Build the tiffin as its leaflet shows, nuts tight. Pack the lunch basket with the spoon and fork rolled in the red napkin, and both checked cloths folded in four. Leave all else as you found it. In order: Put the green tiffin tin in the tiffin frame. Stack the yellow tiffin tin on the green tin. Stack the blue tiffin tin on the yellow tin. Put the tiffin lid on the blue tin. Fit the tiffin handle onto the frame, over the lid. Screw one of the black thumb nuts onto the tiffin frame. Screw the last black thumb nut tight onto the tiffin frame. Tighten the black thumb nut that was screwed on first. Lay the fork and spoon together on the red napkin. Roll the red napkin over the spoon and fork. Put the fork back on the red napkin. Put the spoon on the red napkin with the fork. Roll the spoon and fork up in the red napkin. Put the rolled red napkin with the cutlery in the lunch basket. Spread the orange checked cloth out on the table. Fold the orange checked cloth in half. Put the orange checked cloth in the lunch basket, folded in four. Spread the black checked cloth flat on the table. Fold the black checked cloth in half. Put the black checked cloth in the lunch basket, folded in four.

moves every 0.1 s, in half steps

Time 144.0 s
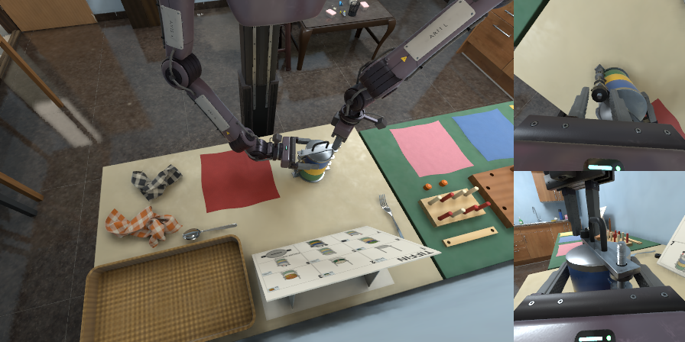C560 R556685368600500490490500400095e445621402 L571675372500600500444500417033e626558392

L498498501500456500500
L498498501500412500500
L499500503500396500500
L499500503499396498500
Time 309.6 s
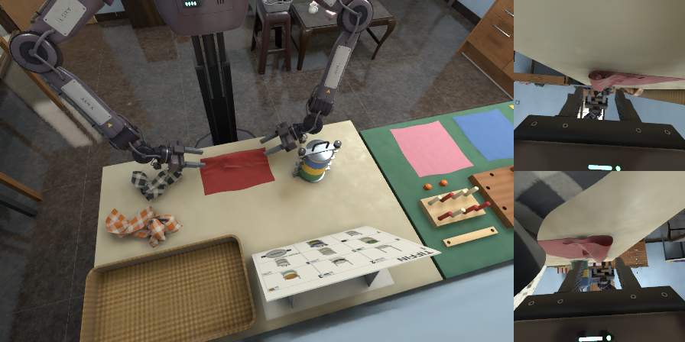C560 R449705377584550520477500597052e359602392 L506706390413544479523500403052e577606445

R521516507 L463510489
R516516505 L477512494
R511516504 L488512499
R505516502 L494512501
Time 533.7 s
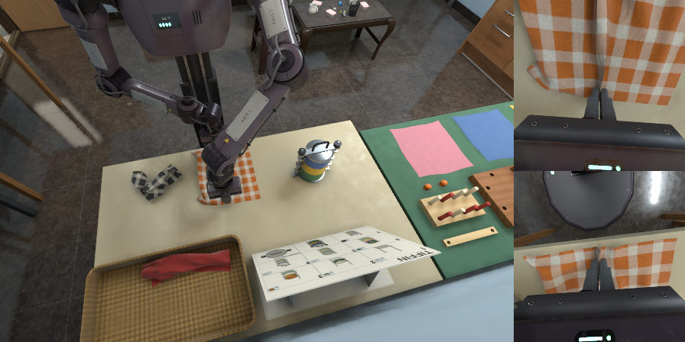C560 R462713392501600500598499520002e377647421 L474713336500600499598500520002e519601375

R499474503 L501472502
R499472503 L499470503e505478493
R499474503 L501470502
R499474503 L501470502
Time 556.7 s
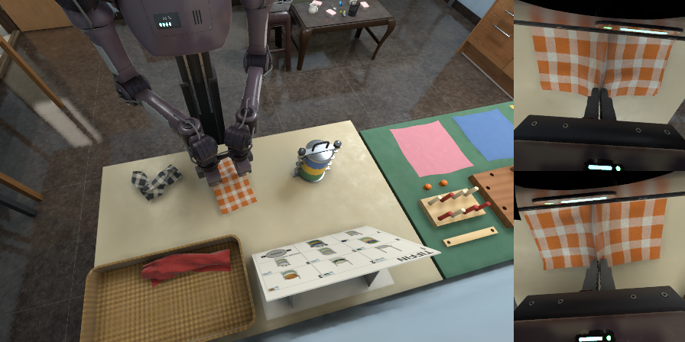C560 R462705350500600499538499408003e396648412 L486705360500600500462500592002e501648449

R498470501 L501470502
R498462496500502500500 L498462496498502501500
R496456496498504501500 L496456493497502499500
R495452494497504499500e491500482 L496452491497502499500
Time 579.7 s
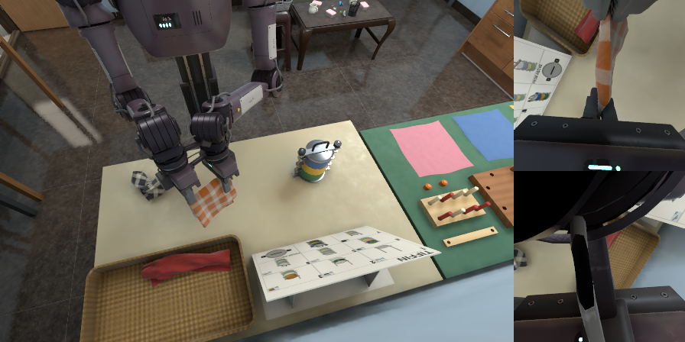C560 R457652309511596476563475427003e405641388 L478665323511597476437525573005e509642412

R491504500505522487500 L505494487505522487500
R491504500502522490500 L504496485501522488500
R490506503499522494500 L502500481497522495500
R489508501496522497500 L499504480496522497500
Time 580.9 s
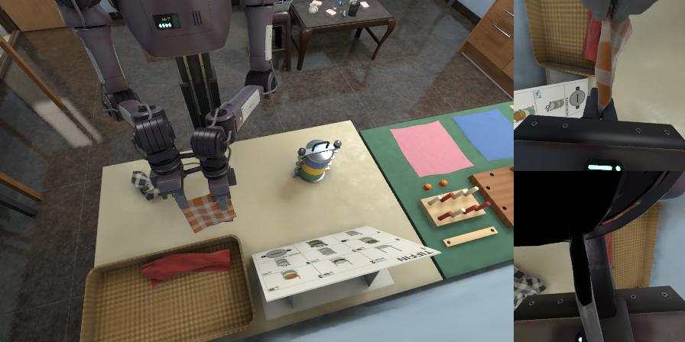C560 R451656308509594467522466409003e395643389 L478667310508594467478534591005e504641410

hold
hold
hold
hold
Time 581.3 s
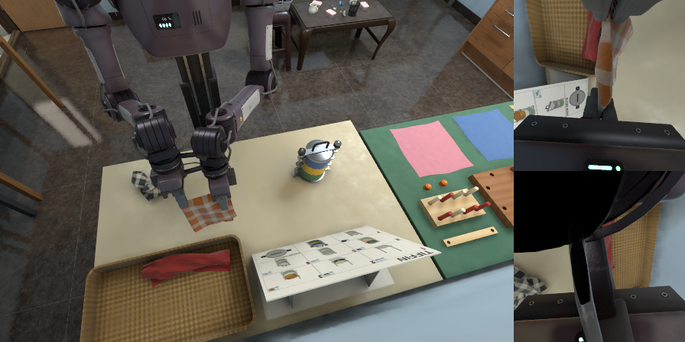C560 R451656308508594467522466408003e395643389 L478667310508594467477534591005e504641410

L501498502
L503498501
hold
hold
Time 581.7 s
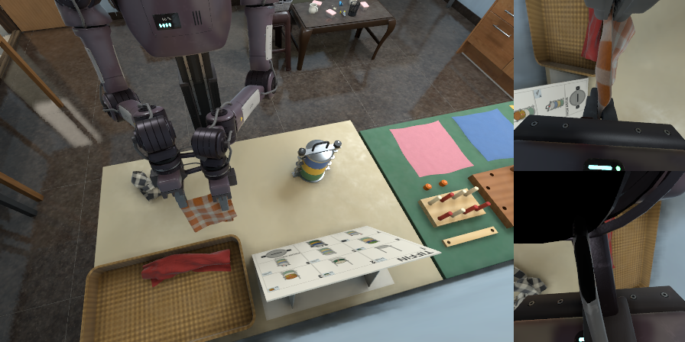C560 R451656308508594467522466409003e395643389 L478667310508594467477534591005e504641410

hold
hold
hold
hold
hold
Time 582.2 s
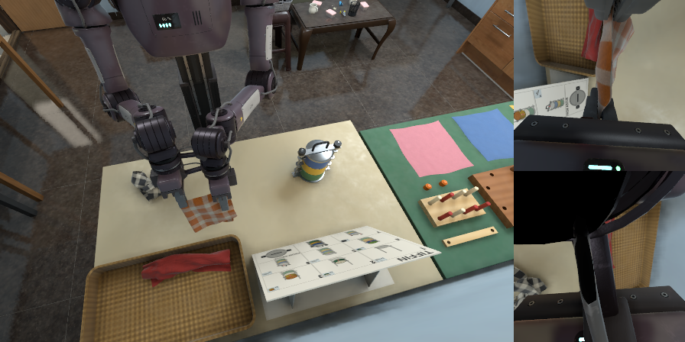C560 R451656308508594467522466409003e395643389 L478667310508594467477534591005e504641410

B504498500
B512493500
L499500498 B523487501
R496504493 B532482501
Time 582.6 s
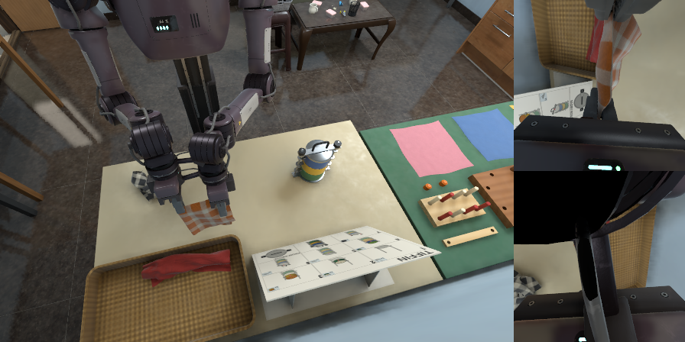C560 R450655301508594466522466409003e393643383 L477666304508594466477535591005e503641404

B538478501
B542475501
B544474502
B543475502
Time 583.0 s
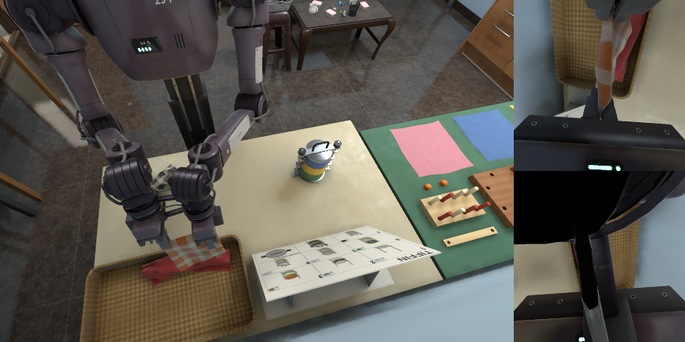C560 R444656279508594467522466409003e388643362 L470667281508594467477534591005e497641384

B539478501
B533482501
B525486501
B516491501
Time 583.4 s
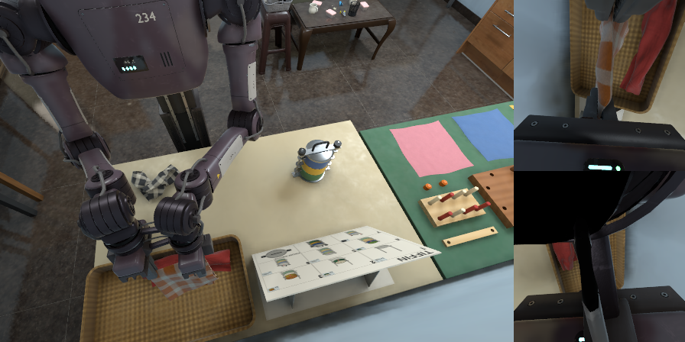C560 R440657264508594467523466409003e383643346 L466667266508594467477534591005e492641368

B506496500
hold
hold
R501498502
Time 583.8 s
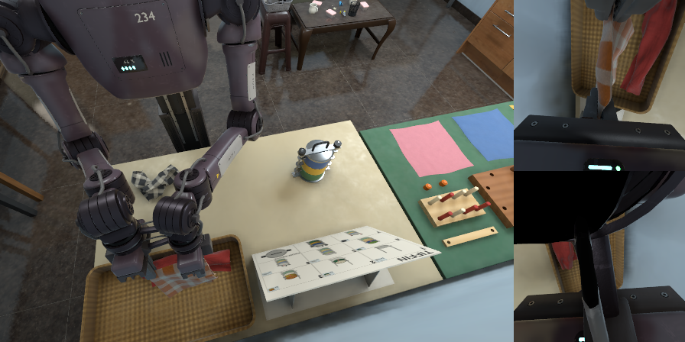C560 R440656265508594467523466409003e382643344 L466666267508594466477535591005e492641367

hold
hold
hold
hold
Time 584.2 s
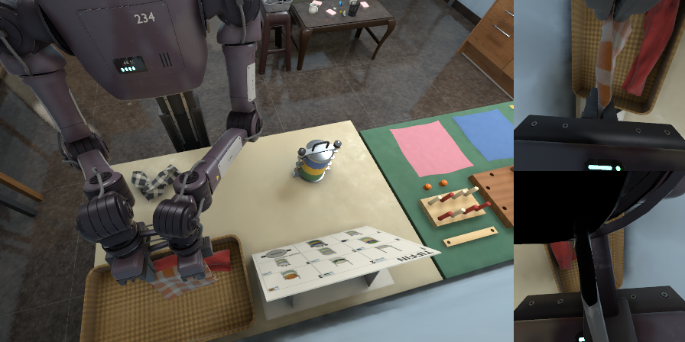C560 R440656263508594467523466409003e382643344 L466667266508594467477534591005e491641366

hold
hold
hold
hold
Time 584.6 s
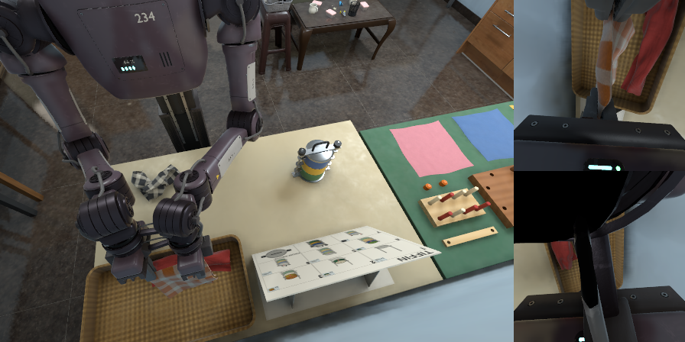C560 R440656264508594467523466409003e382643344 L466667266508594467477534591005e492641366

hold
hold
hold
hold
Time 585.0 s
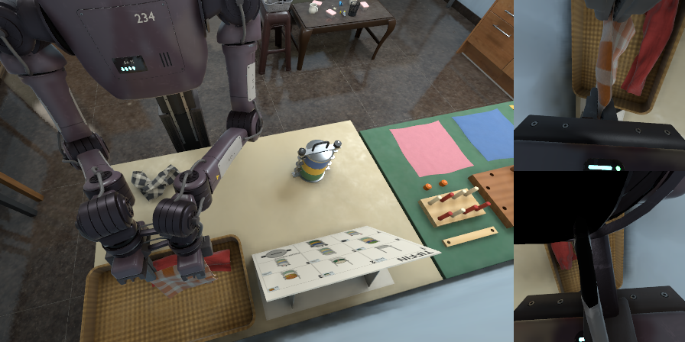C560 R440656264508594467523466409003e382643344 L466667266508594467477534591005e492641366

R504510480497500499500 L504510480497500499500
R507522456495500498500 L507520456493500499500
R509526446495500498500 L508524445492502497500
R509524446495502498500 L509524446492502497500
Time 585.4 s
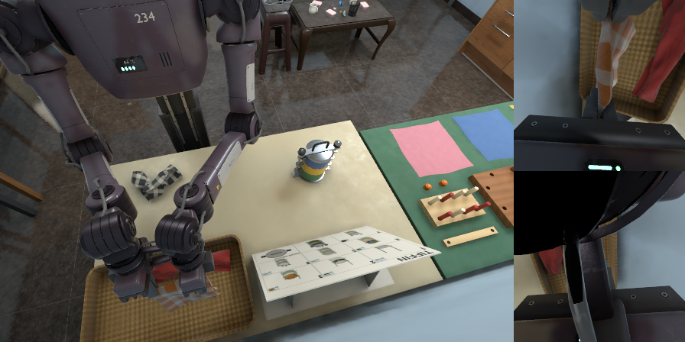C560 R441661254509593464522463410003e385642342 L467672256509592463478538590005e491639362

R508522449493502499500 L510522448490500498500
R509522451493500499500 L509522451490500498500
R507522452493500499500 L507522452490502498500
R508522449493500499500 L508522449490502498500
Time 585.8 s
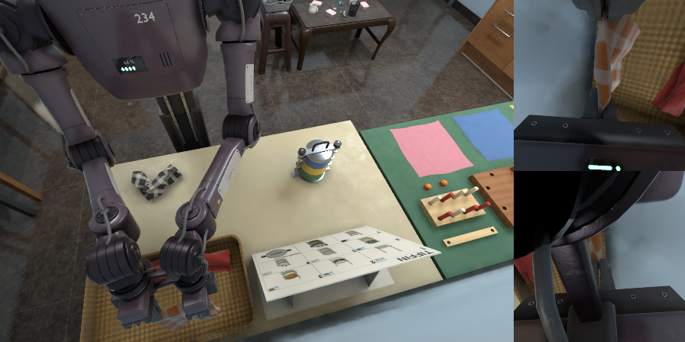C560 R443667242509591460522459411003e390640338 L469677245510590457478544587005e490635356

R508524449495500498500 L510524448492500497500
R508524454495500498500 L508524454492500497500
R506532475 L504530476
R498540496497502499500 L501538497496502500500
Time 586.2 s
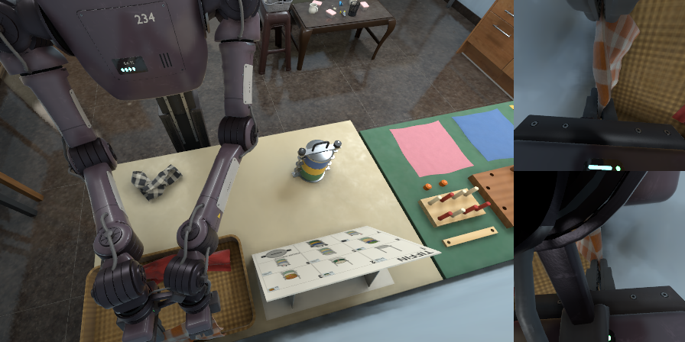C560 R445674234510590458521457412003e393637335 L471684236512588453479548585005e488631350

R497542508 L499540507496502500500
R498540510 L500540509
R498534514 L499532512497500499500
R495526518503500501500 L496524515
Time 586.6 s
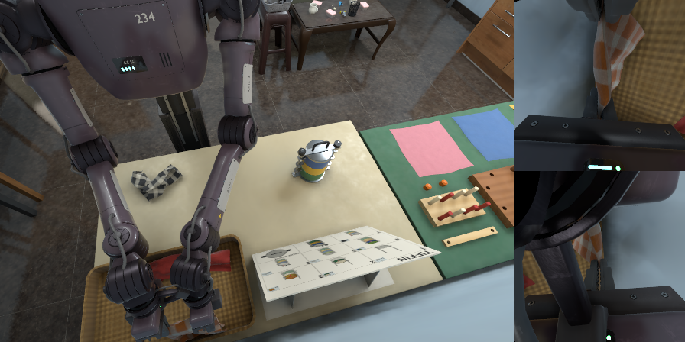C560 R444683236510590458521456412003e393639337 L470693238512587451480550584005e488632351

R493520521 L495520518497500499500
R494520525503500501500 L496520520
R494520525503500501500 L498518519
R494520525503500501500 L498520519497500499500
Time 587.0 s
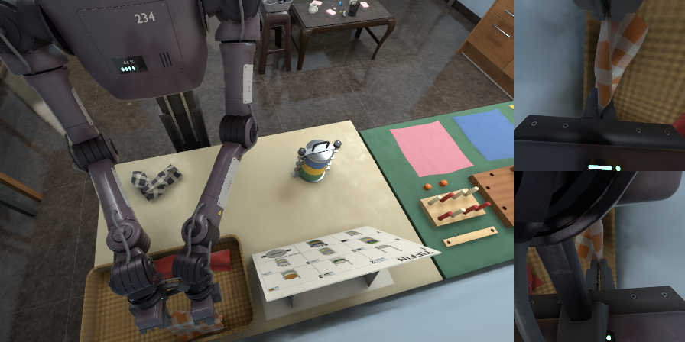C560 R443687241509591460521459411003e391641340 L470697241512586450480551584005e488634355

R495524527503500501500 L497520521
R494526529504500500500 L494518525
R492526533e502508521 L494516528
R492526533503500501500 L494516528
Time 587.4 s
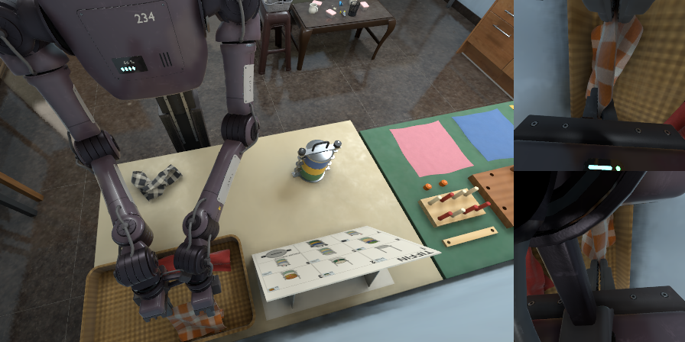C560 R441694247509592462522461410003e390643345 L468702247512586450480552583005e489637359

R492526533503500501500 L495516527497500499500
R492526533503500501500 L494518525
R494528532503502501500 L493518526e495510516
R493526530503502501500 L494516525
